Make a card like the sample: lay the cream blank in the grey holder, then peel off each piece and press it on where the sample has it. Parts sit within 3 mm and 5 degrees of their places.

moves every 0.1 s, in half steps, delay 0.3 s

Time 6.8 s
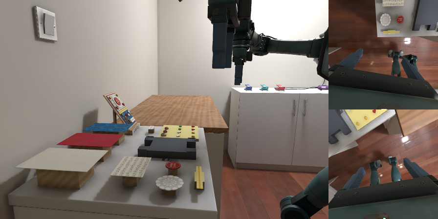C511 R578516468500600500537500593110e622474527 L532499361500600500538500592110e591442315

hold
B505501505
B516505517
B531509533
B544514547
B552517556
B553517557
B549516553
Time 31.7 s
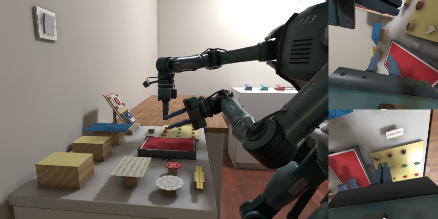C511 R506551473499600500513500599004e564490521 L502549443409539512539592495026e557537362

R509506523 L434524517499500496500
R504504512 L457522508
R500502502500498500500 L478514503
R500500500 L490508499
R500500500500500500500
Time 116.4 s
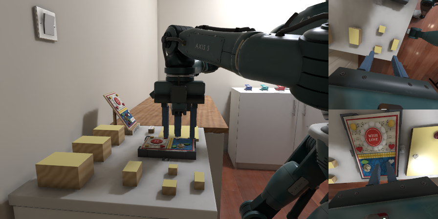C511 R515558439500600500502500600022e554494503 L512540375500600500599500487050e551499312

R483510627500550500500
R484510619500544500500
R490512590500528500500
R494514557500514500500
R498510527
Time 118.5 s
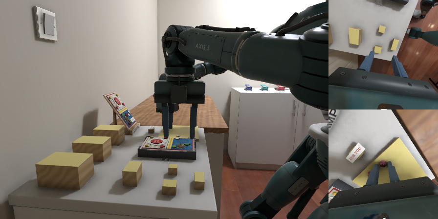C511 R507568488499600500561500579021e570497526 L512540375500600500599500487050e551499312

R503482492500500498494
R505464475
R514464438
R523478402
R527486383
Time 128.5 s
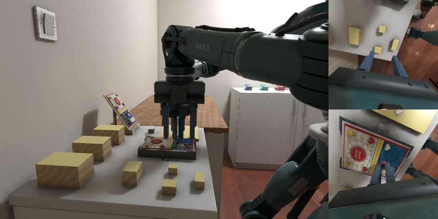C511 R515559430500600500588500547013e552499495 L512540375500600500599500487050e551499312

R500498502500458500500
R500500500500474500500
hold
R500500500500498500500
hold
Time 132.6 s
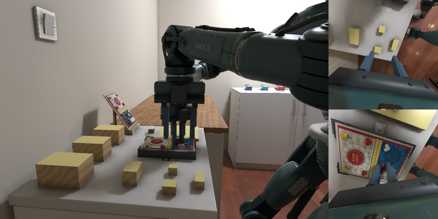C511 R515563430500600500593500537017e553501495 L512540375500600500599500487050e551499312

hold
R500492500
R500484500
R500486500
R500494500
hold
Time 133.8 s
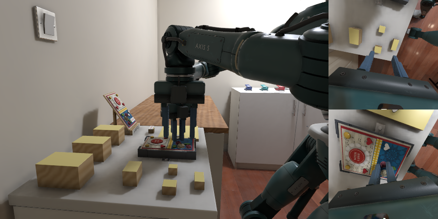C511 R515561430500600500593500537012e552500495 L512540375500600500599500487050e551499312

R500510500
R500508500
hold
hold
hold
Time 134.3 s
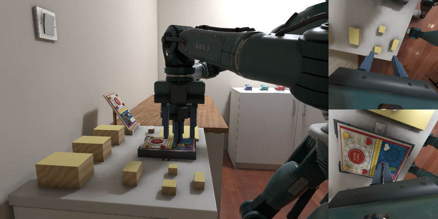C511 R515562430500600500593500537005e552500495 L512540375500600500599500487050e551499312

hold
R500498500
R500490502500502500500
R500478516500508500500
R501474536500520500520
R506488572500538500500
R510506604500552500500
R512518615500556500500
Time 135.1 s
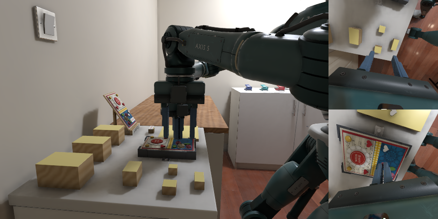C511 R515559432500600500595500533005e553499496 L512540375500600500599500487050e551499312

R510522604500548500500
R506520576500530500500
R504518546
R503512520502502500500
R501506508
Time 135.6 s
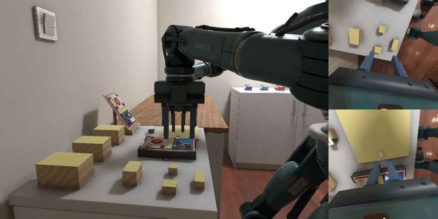C511 R517561458500600500599500490025e562499516 L512540375500600500599500487050e551499312

hold
R500500502500500500500
hold
hold
hold
hold
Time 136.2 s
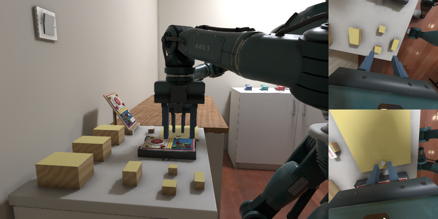C511 R518563462500600500599500487025e566500520 L512540375500600500599500487050e551499312

hold
R498500498
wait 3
R500516500
R502530498
R502528498
R500512500
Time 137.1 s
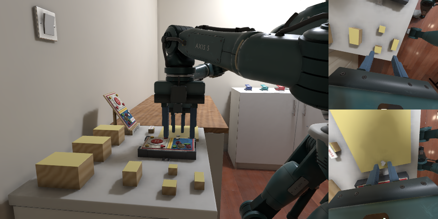C511 R517563462500600500599500487025e565500520 L512540375500600500599500487050e551499312

R500504500
hold
R500504500500500500486
hold
hold
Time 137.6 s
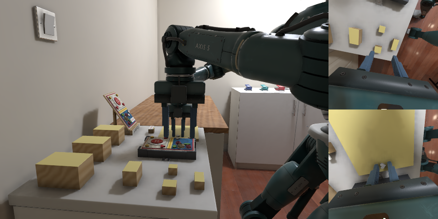C511 R518568462500600500599500487025e566502519 L512540375500600500599500487050e551499312

hold
R498500500
R499484494500500500496
R500466482
R499458448
R501462415
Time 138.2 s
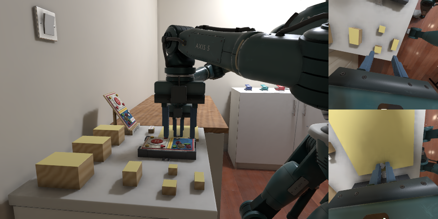C511 R518568462500600500599500487014e566502519 L512540375500600500599500487050e551499312

R501472401
R499482407
R499496436
R501506462
R500508482
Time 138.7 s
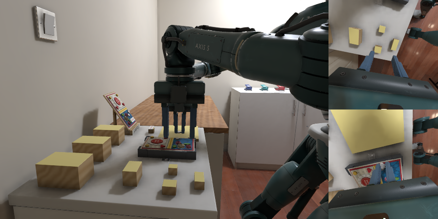C511 R518559444500600500599500488014e558500509 L512540375500600500599500487050e551499312

R501504492
R500502498500502500500
hold
hold
hold
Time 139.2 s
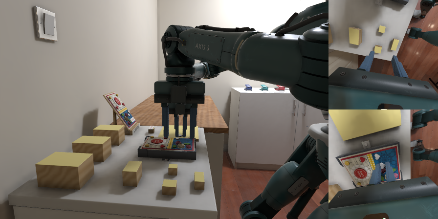C511 R518559436500600500599500487014e555501501 L512540375500600500599500487050e551499312

hold
R500516500500498500500
R502528498498498498500
R502524498
R500510498
hold
R500502500500500500510
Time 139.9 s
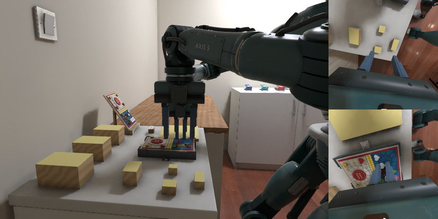C511 R518562436501600500599499487014e555502501 L512540375500600500599500487050e551499312

R500500500500500500505
hold
hold
hold
R500494500
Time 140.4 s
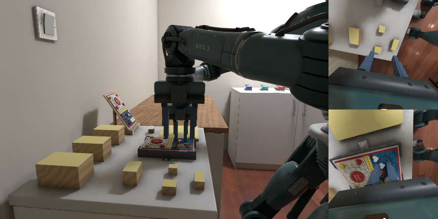C511 R518564435501600499599499487024e555503501 L512540375500600500599500487050e551499312

R500490500
R500490500
hold
hold
R500500500500500500488
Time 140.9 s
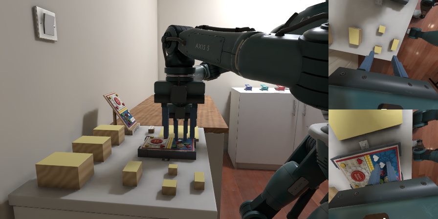C511 R518562435501600499599499488019e555502501 L512540375500600500599500487050e551499312

hold
hold
hold
R498502500
R500506500
R500510500
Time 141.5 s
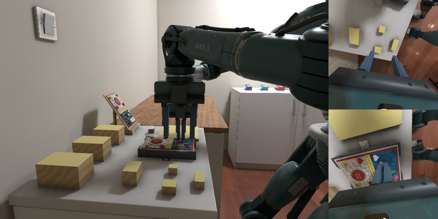C511 R518562435501600499599499488004e555502501 L512540375500600500599500487050e551499312

R500508500
hold
hold
hold
hold
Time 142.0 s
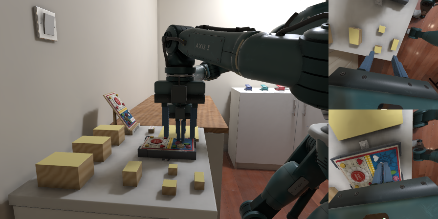C511 R518563435501600499599499487004e555503501 L512540375500600500599500487050e551499312

R500498500
R499492504
R490480517
R481472537500500502523
R465482571
R453496599
R447502612
R445502614
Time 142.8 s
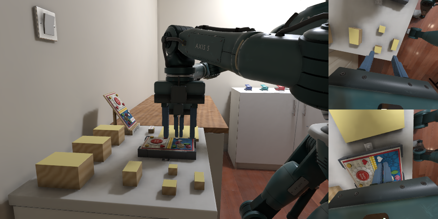C511 R516559439500600499599500487007e556500503 L512540375500600500599500487050e551499312

R445502614502500500500
R447502612
R448504608
R451506601
R466508573
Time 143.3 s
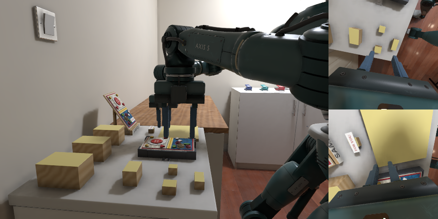C511 R502559468500600499599500488027e561498514 L512540375500600500599500487050e551499312

R480510543
R489508520
R493504509
hold
hold
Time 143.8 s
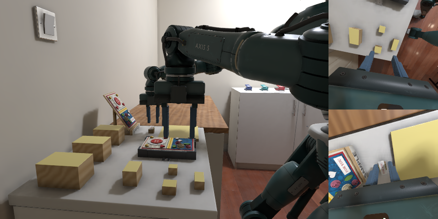C511 R491561490500600500599500487027e561497515 L512540375500600500599500487050e551499312

hold
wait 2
R500512498500502500500
R500524498500502502500
R500522498
R500512500
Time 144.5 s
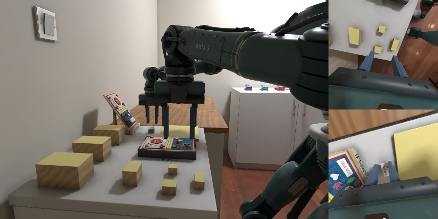C511 R490561491500600500599500488027e561497514 L512540375500600500599500487050e551499312

hold
R500502500500500500484
hold
hold
hold
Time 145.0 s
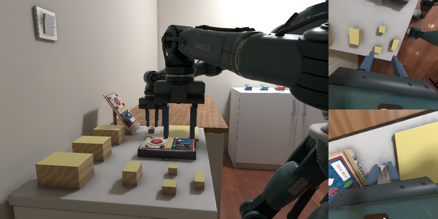C511 R490565491499600500599501487027e561499514 L512540375500600500599500487050e551499312

R501496496
R510484485
R522472469
R543476442
R561486415500500498500
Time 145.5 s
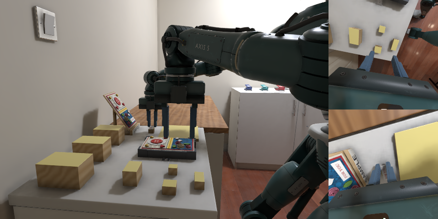C511 R490565490499600500599501487017e561499514 L512540375500600500599500487050e551499312

R571492401
R571492400
R573492399498500498500
R571492400
R568494404
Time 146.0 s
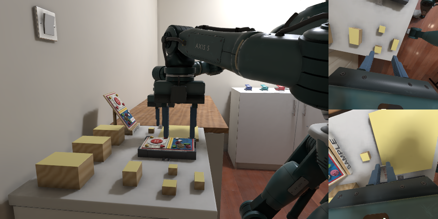C511 R502560473499600500599501487017e563498518 L512540375500600500599500487050e551499312

R563498411
R548504435500500498500
R529508460
R513506480
hold
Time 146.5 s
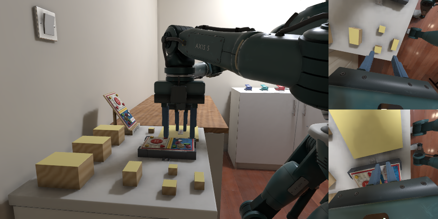C511 R521558448499600500599500487017e560500513 L512540375500600500599500487050e551499312

R502500498
hold
hold
hold
hold
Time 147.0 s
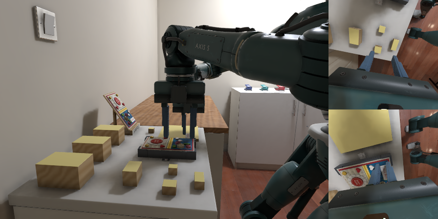C511 R526559442500600500599500487017e559501510 L512540375500600500599500487050e551499312

R500516500
R500528500500502500500
R502524500
R500512500
hold
R500502500500500500510
R500500500500500500504
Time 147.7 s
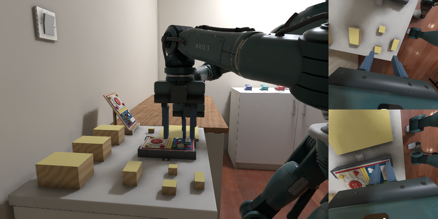C511 R526563442500600500599499486017e560503509 L512540375500600500599500487050e551499312

hold
R498496500
R500490500
hold
R500496500
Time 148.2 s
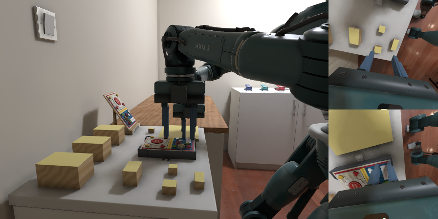C511 R526564442500600500599500486021e560503509 L512540375500600500599500487050e551499312

hold
R500500500500500500486
hold
hold
hold
hold
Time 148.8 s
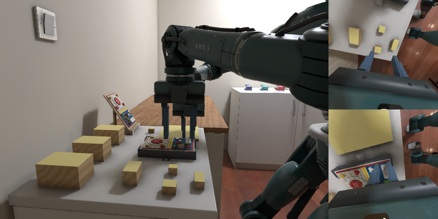C511 R526562442500600500599500486021e560503510 L512540375500600500599500487050e551499312

hold
R498500488
R495498466
R495502460
R497508478
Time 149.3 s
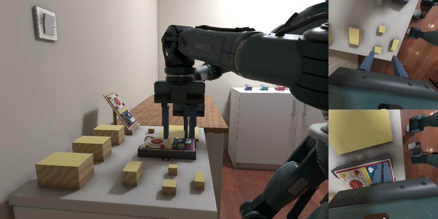C511 R526562442500600500599500486004e560503510 L512540375500600500599500487050e551499312

R499512496
hold
hold
hold
hold
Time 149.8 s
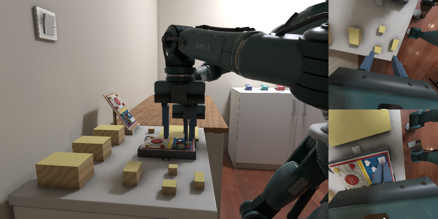C511 R525563436500600499599500486004e557504504 L512540375500600500599500487050e551499312

hold
R500500502
R499490504
R500470518
R501452540500500500540
R505444578500498500540
R507444608500498500540
R507444622500500500535
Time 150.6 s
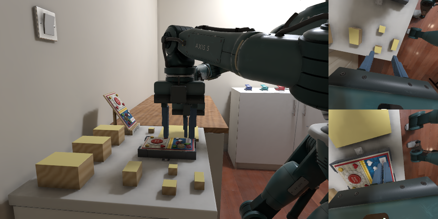C511 R525559439500600500599500486004e557502506 L512540375500600500599500487050e551499312

R507444624
R509446622
R508452616
R506474590
R504496558
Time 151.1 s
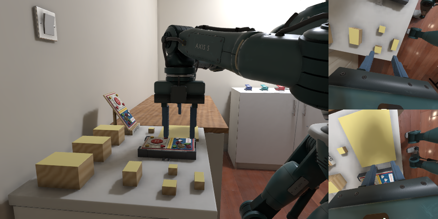C511 R526544468500600499599500486046e570493527 L512540375500600500599500487050e551499312

R502506528
R500502512
hold
hold
hold
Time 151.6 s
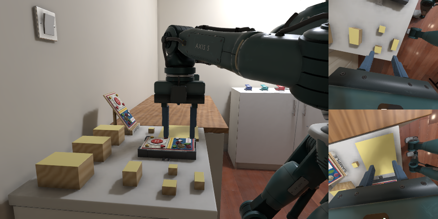C511 R527540486500600499599500487050e582490537 L512540375500600500599500487050e551499312

R500502500500498500500
hold
R500500500
hold
hold
hold
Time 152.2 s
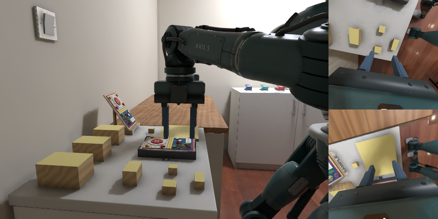C511 R527540486500600500599500487050e582490537 L512540375500600500599500487050e551499312

hold
hold
hold
hold
hold
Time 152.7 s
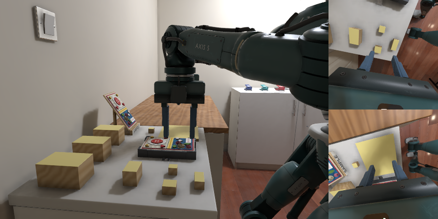C511 R527540486500600500599500487050e582489537 L512540375500600500599500487050e551499312

hold
hold
hold
hold
hold
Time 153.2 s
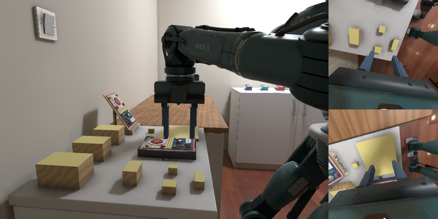C511 R527540486500600500599500487050e582489537 L512540375500600500599500487050e551499312

done
